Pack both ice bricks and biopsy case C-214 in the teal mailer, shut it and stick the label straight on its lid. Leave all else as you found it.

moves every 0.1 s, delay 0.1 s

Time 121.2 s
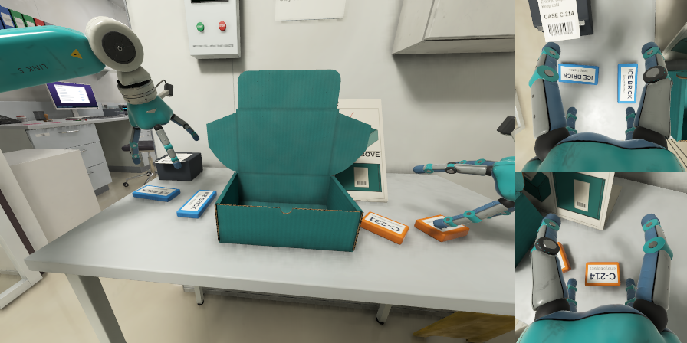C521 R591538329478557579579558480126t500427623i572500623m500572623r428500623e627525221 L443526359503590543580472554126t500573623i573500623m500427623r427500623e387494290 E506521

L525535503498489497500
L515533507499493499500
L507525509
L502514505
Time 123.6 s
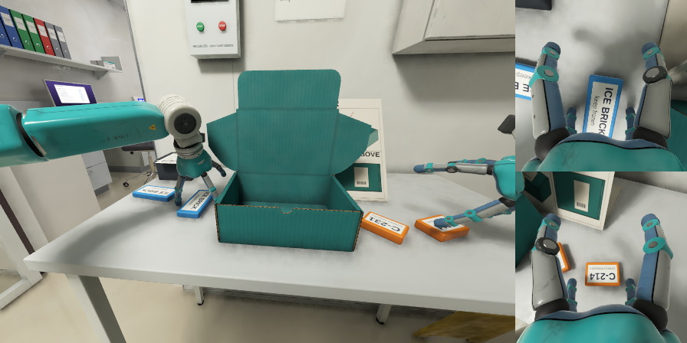C521 R591537329478557579579558480126t500427623i572500623m500572623r428500623e627525221 L458553364499591541570471566126t500573623i573500623m500427623r427500623e405507293 E506521

L500501499
hold
Lt500496500i496500500m500505500r504500500
L500502498t500488500i488500500m500513500r512500500
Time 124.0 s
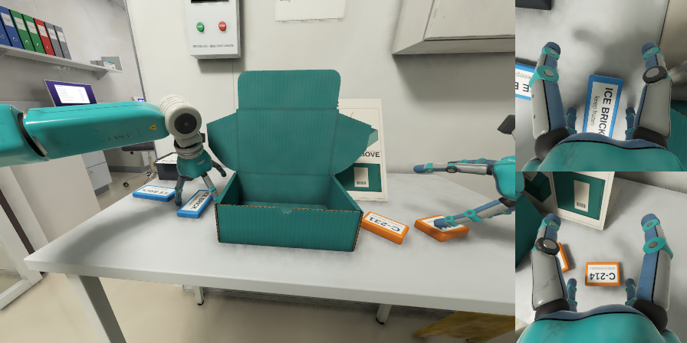C521 R591537329478557579579558480126t500427623i572500623m500572623r428500623e627525221 L458553364500592540570472566126t500573623i573500623m500427623r427500623e405507294 E506521

L500502496t500488500i488500500
L500503495t500490500i489500500m500514501r513500501
L499503495t500493499i489500499m500513500r512500500
L499503495t500495500i489500500m500513500r512500500
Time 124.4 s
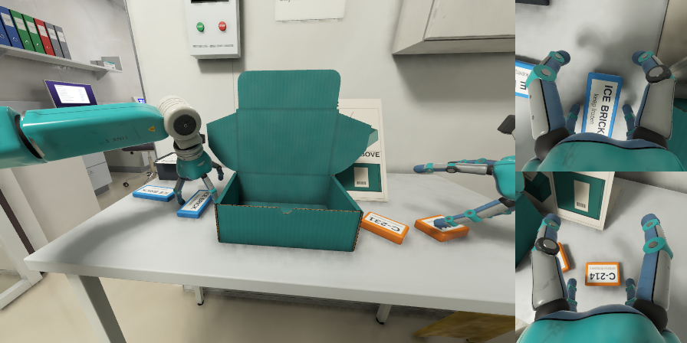C521 R591537329478557579579558480126t500427623i572500623m500572623r428500623e627525221 L459554363500592540570471566109t500560623i560500623m500438623r438500623e405507293 E506521

L499503495t500496500i489500500m500513500r512500500
L499503495t500495500i488500500m500513500r513500500
L499503495t500494500i495500500m500506500r511500500
L499502496t500492500i495500500m500506501r506500501
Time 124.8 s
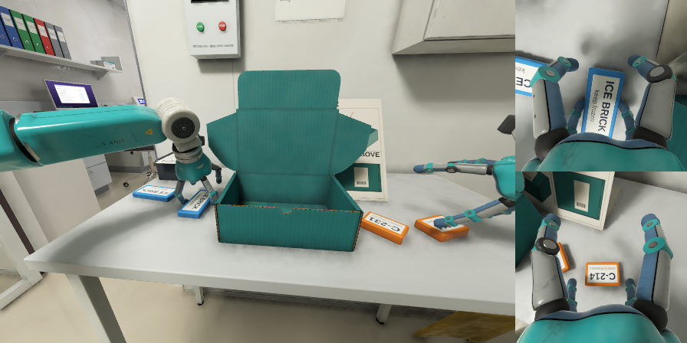C521 R591537329478557579579558480126t500427623i572500623m500572623r428500623e627525221 L459555361500591540570471565086t500553623i546500623m500453623r451500623e404508292 E506521

Lt500491500i497500500m500499500r499500500
L498501498t500499500i499500500m500502500r502500500
L498500498t500497500i488500499m500513499r513500499
L499497498t500487498i474500493m500529494r529500494
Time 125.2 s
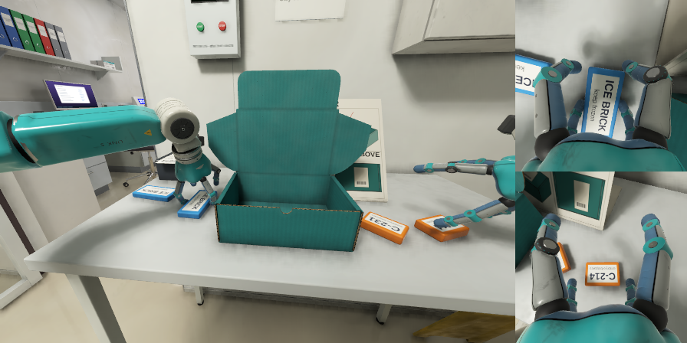C521 R591537329478557579579558480126t500427623i572500623m500572623r428500623e627525221 L459555360500591541570471565079t500546623i543500623m500454623r452500623e403508292 E506521

L499491499t500475494i461500485m500542485r543500486
L500482500i470500487
L500474499t500507501i520500505m500502500r505500500e500493503
L500470499t500516504r505500500
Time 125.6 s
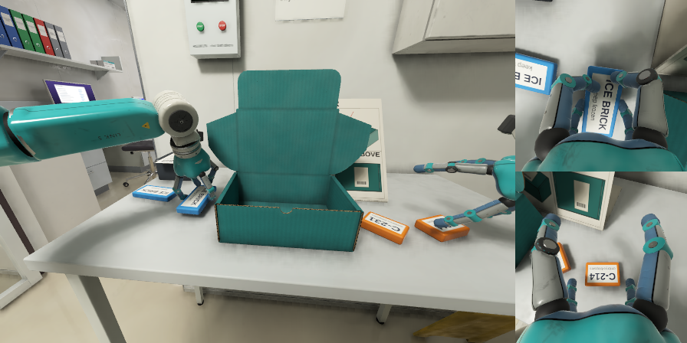C521 R591537329478557579579558480126t500427623i572500623m500572623r428500623e627525221 L458552360500591541570471566056t500526619i511500613m500457623r454500623e403507292 E506521

L500469499m500503500r507500500
L500479499m500506500r508500500
L500492499m500507500r509500500
Lm500508500r510500500
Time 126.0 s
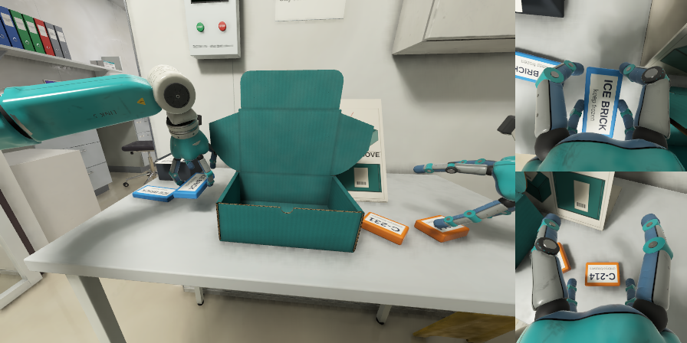C521 R591538329478557579579558480126t500427623i572500623m500572623r428500623e627525221 L458541360500591541570471565075t500542623i541500623m500453623r454500623e402503294 E506521

Lm500510500
L500498499r511500499
Lm500512499
R499501503 Lm500513499r512500499
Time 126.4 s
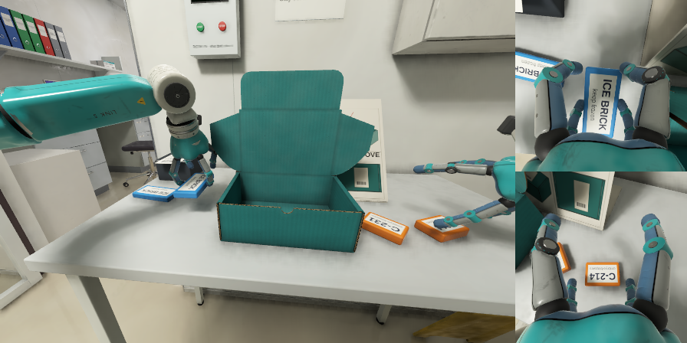C521 R591538329478557579579558480126t500427623i572500623m500572623r428500623e627525221 L458541360500591541570471565075t500542623i542500623m500453624r455500624e402503294 E506521

R498505507 Lm500514499
R498509509 Lm500514498r513500498
R498512509 Lm500515498
R498514507 Lm500516498r514500498
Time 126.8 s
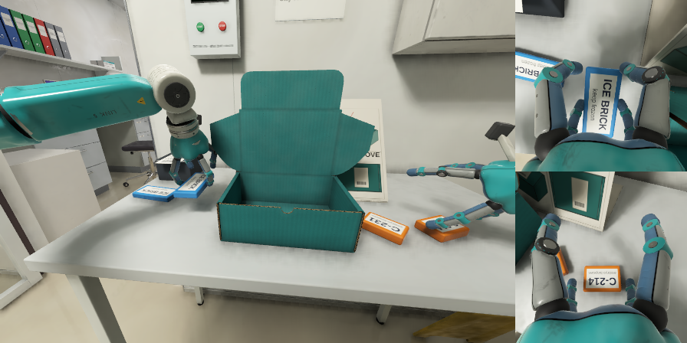C521 R591541333478557579579558480126t500427623i572500623m500572623r428500623e626526223 L458541360500591541570471565074t500542623i542500623m500454624r455500624e402503294 E506521

R498516504 Lm500516498r515500498
R499513502 Lm500517497
R500509500 Lm500518497r516500497
R500504499 Lr517500497
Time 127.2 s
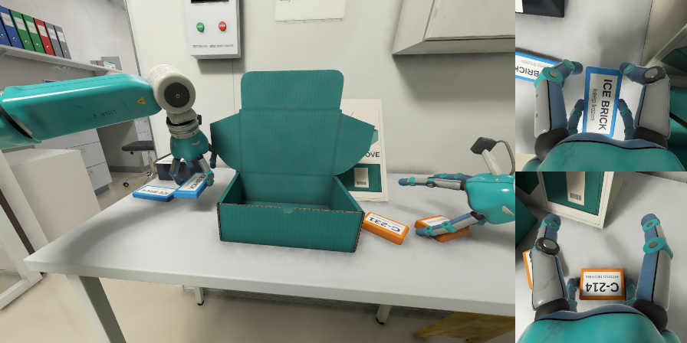C521 R590547335478557579579558480126t500427623i572500623m500572623r428500623e623529224 L458541360500591541570471565074t500542623i542500623m500454623r455500624e402503294 E506521

Lm500519497
Lr518500497
Lm500520496r519500496
Rt500503500i497500500m500497500r503500500 L500497500m500521496
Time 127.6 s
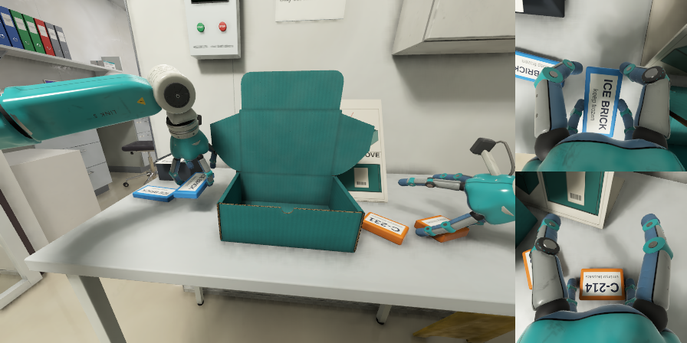C521 R590547335478557579579558480126t500427623i572500623m500572623r428500623e623529224 L458541360500591541570471565074t500542623i542500623m500455623r455500623e403503294 E506521

R500505498t500512500i489500500m500489500r511500500 L494487501500502500500r520500496
R500507497i488500500m500488500r512500500 L485475502500505500500m500522496
R500506497t500510500i489500500m500489500r511500500 L471474503500510500500r521500496
R500504497t500507499i496500499m500496499r504500499 L459480503500514500500m500523496r522500496
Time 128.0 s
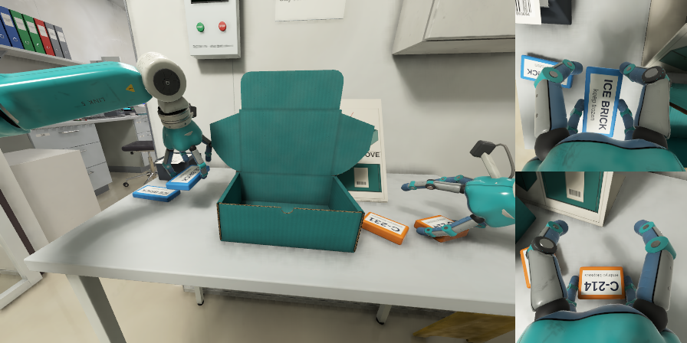C521 R590548334478558579579558480113t500437624i563500624m500563624r437500624e623529224 L455536361501591541572471563073t500542623i542500623m500455623r455500623e400501294 E506521

R500503497t500506500i496500500m500502500r498500500 L456487501500517500500m500524495
Rt500503500i499500500m500499500r501500500 L463491498500519500500r523500495
Rt500499501i490500501m500488501r512500501 L477493492500519500500m500525495
Rt500510502i473500499m500471499r529500499 L492492486500519500500r524500495
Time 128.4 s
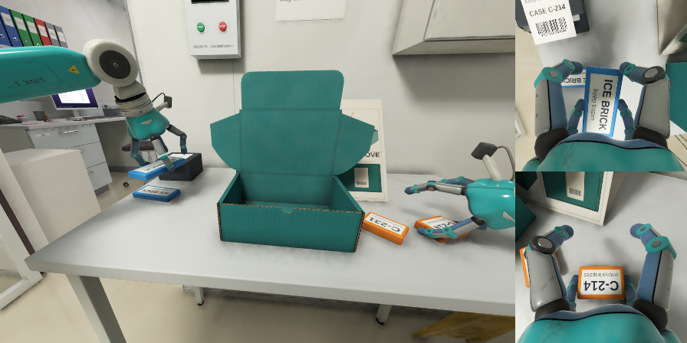C521 R590549334478557579579558481103t500444623i558500623m500560623r440500623e623529223 L439531361511591539585471544073t500542623i542500623m500455623r455500623e385496288 E506521

R500499498t500523500i457500493m500454493r545500493 L510491480499519500500m500526494r525500495
R500494499t500524499i462500491m500454492r546500492 L525490476499519500500
R501484500t500486499i519500500m500497500r503500500 L537490474499518501500m500527494r526500495
R500475500t500482499 L544490474499518501500r526500494e516503511
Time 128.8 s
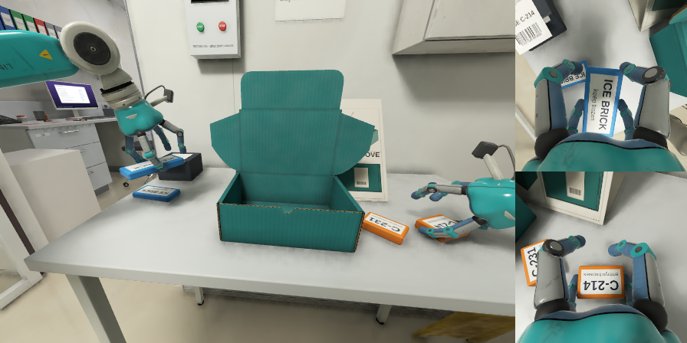C521 R590548334478558579579558480079t500465624i519500618m500557623r442500623e623529223 L444527352522592533595471515073t500542623i542500623m500455623r455500623e381494285 E506521

R500470499r504500500 L548491477499519500500m500528494r527500494
R501469499t500496498m500494500r507500500 L549493481499519500500
R500478500m500493500 L549493484500519500500m500529493r528500494
R500490500m500492501r508500501 L548494486500519499500
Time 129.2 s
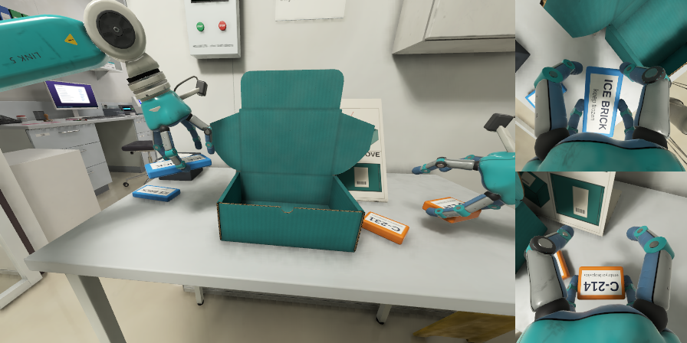C521 R591536334478557579579558480102t500445623i554500623m500560622r441500622e626525225 L465524343530592525595472489073t500542623i542500623m500455623r455500623e389495291 E506521

Rm500491501r509500501 L547495488500518499500m500530493r529500493
Rm500490501r510500501 L545495491500518499500
Rm500489501 L544496494500519499500m500530492r530500493
Rr511500501 L542497495500519499500m500531492
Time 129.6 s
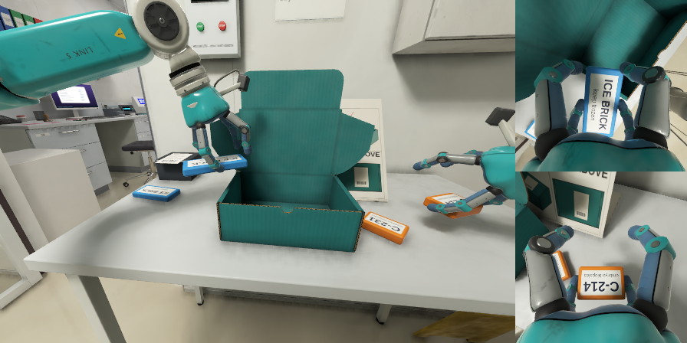C521 R590535334478557579579558480101t500445623i555500623m500559622r441500622e627524226 L485522338537592515588471463073t500542623i542500623m500456623r455500623e402494297 E506521

Rm500488501r512500501 L542499496501519499500r531500492
Rm500487501r513500501 L542503498501518499500m500532492r532500492
Rm500486501 L542512499500518499500
Rr514500501 L542521500500516499500m500532491r533500492e541508500
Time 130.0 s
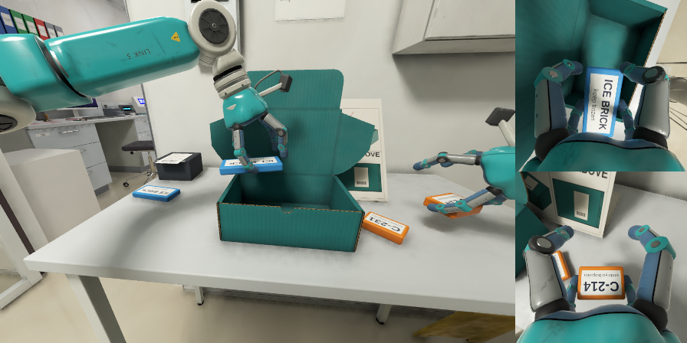C521 R591535334478557579579558480101t500445623i555500623m500559622r441500622e627524226 L501523337541591506576470443073t500542623i542500623m500456623r455500623e418493301 E506521

Rm500485501r515500501 L535532499500512499500m500533491
Rm500484501 L526541499500508499500r533500491
Rr516500501 L515544499m500534491r534500491
Rm500483501r517500501 L508540499m500534490
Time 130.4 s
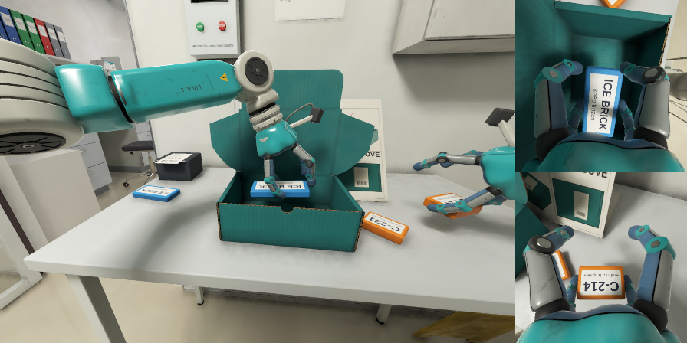C521 R590535334478557579579558480101t500445623i555500623m500559622r441500622e627524226 L516537337542591497563468429073t500542623i542500623m500456623r455500623e433498300 E506521

Rm500482501 L504532499r535500490
Rr518500501 L501523499m500535490
Rm500481501r519500501 L500512499
Rm500481501 Lm500536489r536500489
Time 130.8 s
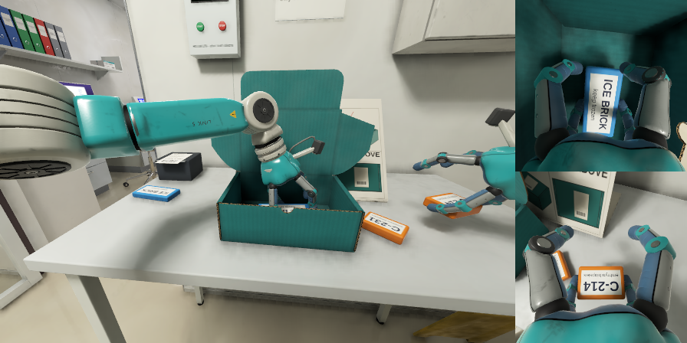C521 R590535334478557579579558480100t500445623i555500623m500558623r441500623e627524226 L518552337542591497563468429073t500542623i542500623m500456623r455500623e436504298 E506521

Rm500480501r520500501
Rm500479501r521500501 Lr537500489
Lt500504500i504500500m500533491r533500491
Rm500478500r522500500 Lt500513500i513500500m500525495r525500495
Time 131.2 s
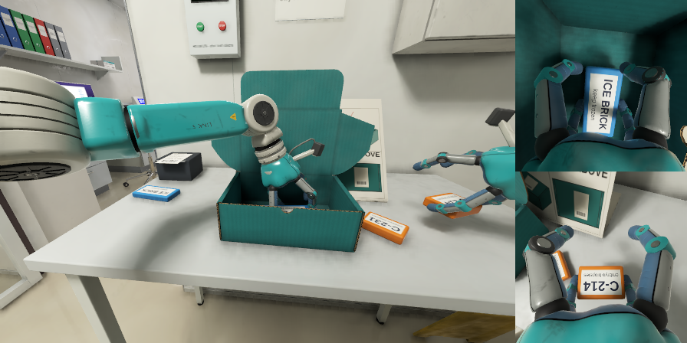C521 R590535334478557579579558480100t500445623i555500623m500558623r441500623e627524226 L519553337542590498563469429073t500542623i542500623m500456623r456500623e436504297 E506521

L500498499500501500500t500520500i520500500m500516500r516500500
Rm500477500r523500500 L500497499m500513501r513500501
Rr524500500 Lm500510502r510500502
Rm500476500 Lm500508501r507500501
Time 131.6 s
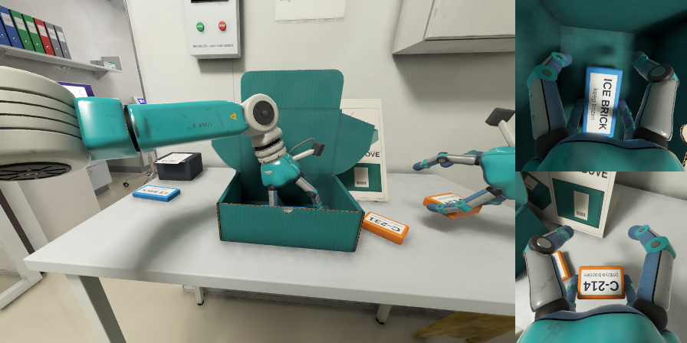C521 R590535334478557579579558480100t500445623i555500623m500558623r442500623e627524226 L519553337543590497562468428093t500561623i560500624m500454625r455500625e436504297 E506521

Rm500475500r525500500 Lm500505501r504500501
Rr525500499 Lm500502500r501500500
Rm500474499r526500499 Lm500499500r498500500
Lm500496499r496500499
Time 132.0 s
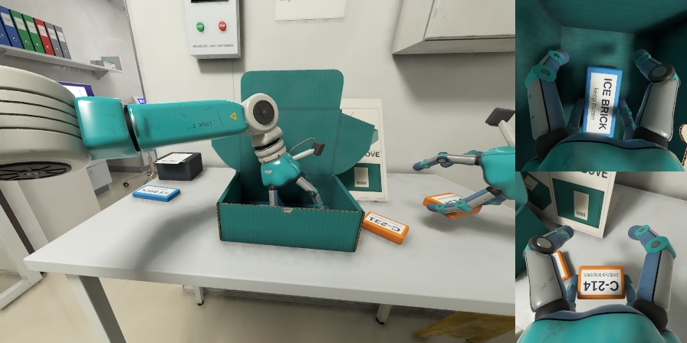C521 R590535334478557579579558480100t500445623i555500623m500558623r442500623e627524226 L519552337543590497562468428096t500562623i562500623m500453626r453500626e436504297 E506521

Rm500473499r527500499 Lm500493499r494500499
Lm500491499r492500499
Rm500472499r528500499 L499497499m500489498r490500498
Rr528500498 Lm500491498r491500498
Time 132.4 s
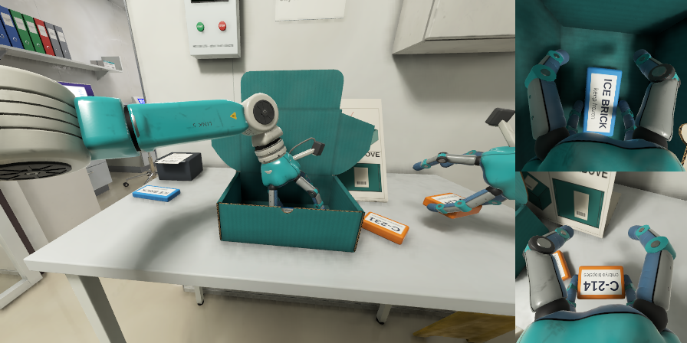C521 R590535334478557579579558480100t500445623i555500623m500558623r442500623e627524226 L518552337542590497562468428103t500562623i562500623m500446625r446500625e436504297 E506521

Rm500471498r529500498 Lr493500498
L500498500m500496499r496500499
Rm500470498r530500498
hold
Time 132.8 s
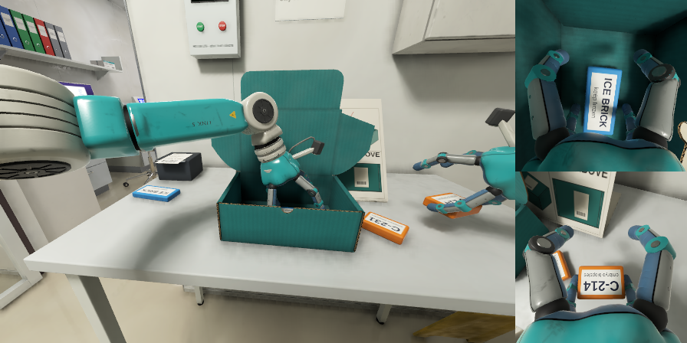C521 R590535334478557579579558480100t500445623i555500623m500558623r442500623e627524226 L518552337542591497562468429110t500562623i562500623m500439623r439500623e436504298 E506521

Rm500469498r531500498 Li501500500r499500500
R496489498500498500500r531500497 L499489499t500509500i509500500m500491500r491500500
R492476497500496500500m500468497 L498476499t500510500i511500500m500489500r489500500
R482472495500491500500r532500497 L493463499501499500500
R470478493500486500500m500467497 L488456497500497501500e486486506
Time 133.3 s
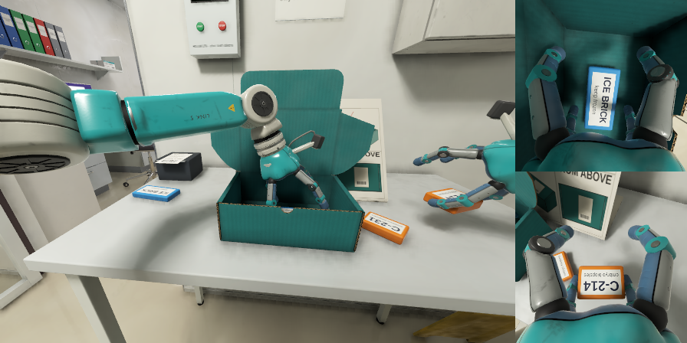C521 R589532333476557578579558482100t500445623i555500623m500558623r442500623e628522227 L518549337542590497562468429120t500567623i567500623m500433623r433500623e435502298 E506521

R461487492500483500500r533500497 L480456494500493502500t500501500
R459492491500482500500m500466497 L473460491500488503500
R457494491501481500500m500466496e493501515 L471469488500485504500
R455493492501481501500m500465496r534500496 L472477487499483504500
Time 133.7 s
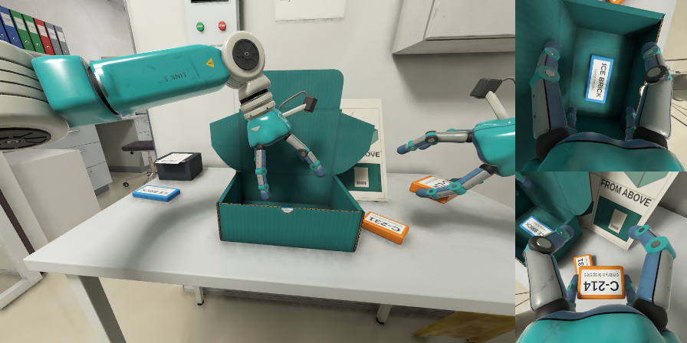C521 R574525330459558570582558501100t500445623i555500623m500558623r442500623e628519233 L510530335540592502570471435126t500573623i573500623m500427623r427500623e426496301 E506521

R453493494501481501500 L474484488499482504500
R451492496500482501500m500465496r535500496 L475488490499482504500
R450492498500482501500m500464495 L475490491498482503500
R450493500501482500500r536500496 L475492493498482503500
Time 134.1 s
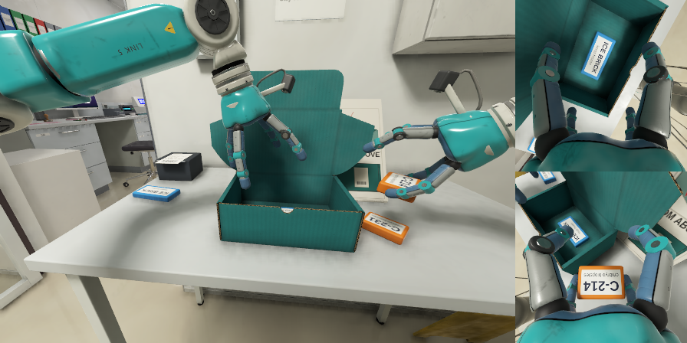C521 R553522327440556557578558524100t500445623i555500623m500558623r442500623e624519242 L498523331533594511586475456126t500573623i573500623m500427623r427500623e416493301 E506521

R452493504501482500500 L476494496499482503500
R455493508500482501500m500464495r537500495 L476496498499482502500
R458493512500481501500m500463495 L476497500498481502500
R461494516500481500500e467494535 L475499502498481502500
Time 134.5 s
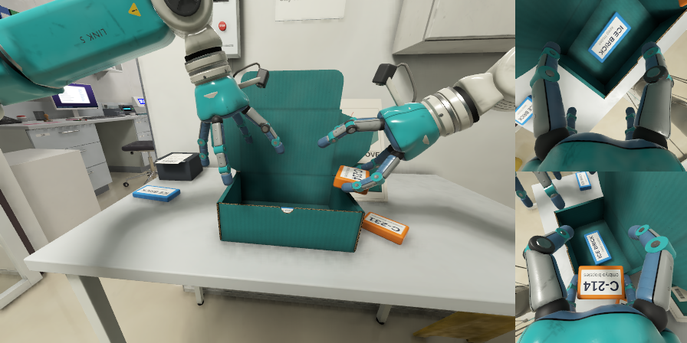C521 R532520329427556539568559544100t500445623i555500623m500558623r442500623e614518257 L488520329526595517596478482126t500573623i573500623m500427623r427500623e408492300 E506521

R462500518501482500500r538500495 L476500504499482501500
R461509518500483501500m500462495 L476501505499482501500
R465522515500487501500 L475501506499482501500
R472535510501491500500 L476501507500482501500
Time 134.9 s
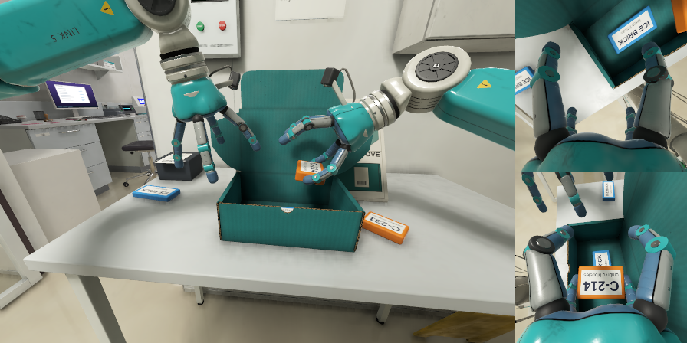C521 R515521336418555518553559561100t500445623i555500623m500558623r442500623e599515271 L477521331518596521597479509126t500573623i573500623m500427623r427500623e402492298 E506521

R481540505m500461495r539500495 L476501508500481501500
R489538502500499500500 L477502509499481500500e491504495
R495532501500500500500 L477503509499482500500e490506494
R498524500r540500495 L477503510500482501500
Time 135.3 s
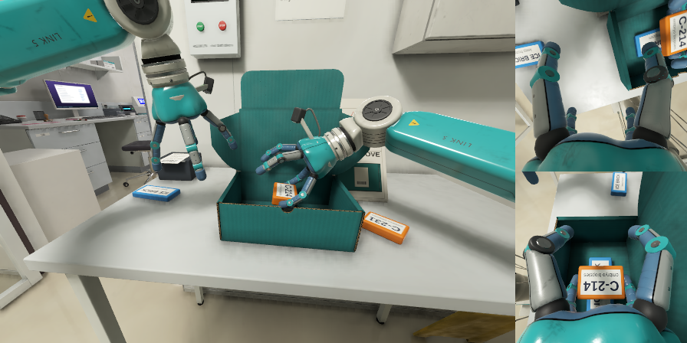C521 R506535339417555511548559565100t500445623i555500623m500558623r442500623e588519273 L468522334512596524592480533126t500573623i573500623m500427623r427500623e397493295 E506521

R499513499m500460495 L477502510500482501500
R500505498 L478502510500482500500
R501500499r540500494 L478502510500481500500e492497497
Rr541500494 L479502511500481500500e491491498
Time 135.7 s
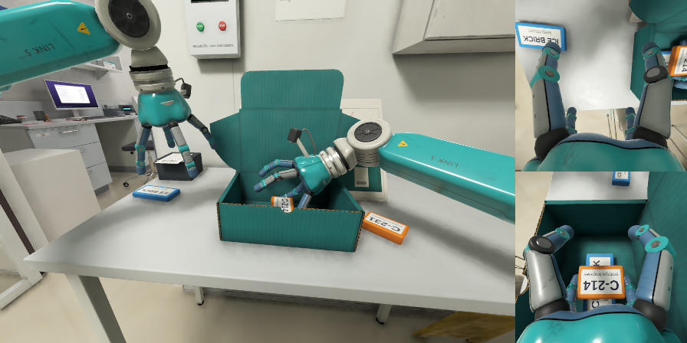C521 R505544339417555511548559565100t500445623i555500623m500557623r442500623e587522271 L458523339505596526580481556126t500573623i573500623m500427623r427500623e393493293 E506521

Rm500459494 L480502511500482500500e492491498
L480501511500482500500
R500499499 L481502511500482500500
Rr542500494 L481502511500482500500
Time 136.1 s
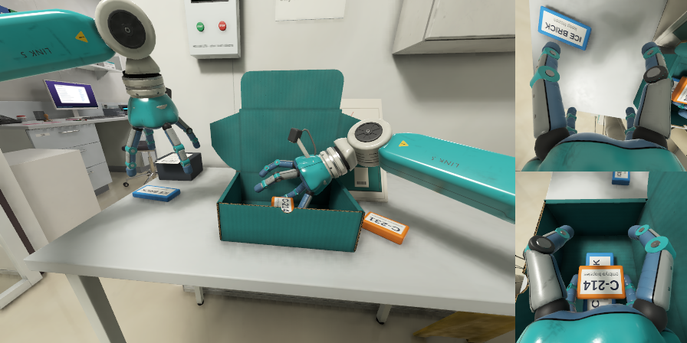C521 R505544339417555511548559565100t500445623i555500623m500557623r442500623e587522271 L448525344497597526562481576126t500573623i573500623m500427623r427500623e390491293 E506521

L482501510500481500500
L482501510500481500500
L483501510500482500500
Rm500458494 L484501510500482500500
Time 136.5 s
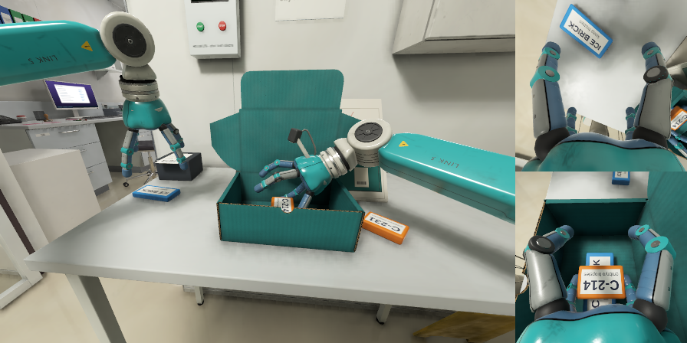C521 R505544339417555511548559565100t500445623i555500623m500557623r442500623e587522271 L439527349490597523535481592126t500573623i573500623m500427623r427500623e390491292 E506521

L485501510500482500500
L485501510499482500500e502491503
L484501510499482500500e501490503
L484501511500481500500
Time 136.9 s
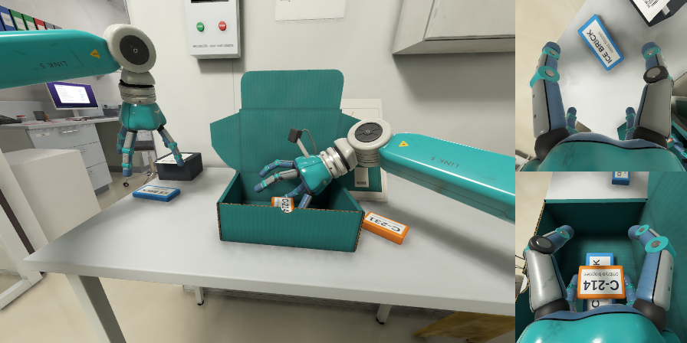C521 R505544339417555511548559565100t500445623i555500623m500557623r442500623e587522271 L432528354484597519509482598126t500573623i573500623m500427623r427500623e391489293 E506521

L483504510500481500500
L483505511500482500500
L483507511500482500500
L482510511500482500500
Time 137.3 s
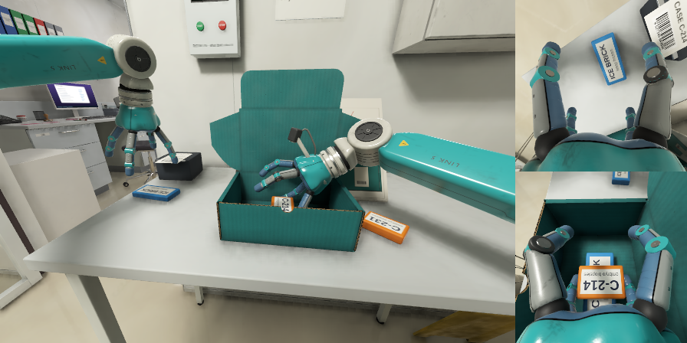C521 R505544339417555511548559565100t500445623i555500623m500557623r442500623e587522271 L425529359479597513481483597126t500573623i573500623m500427623r427500623e392488294 E506521

L479516511500483500500
L477522511501484500500
L480525508501489500500
L484523506500494500500
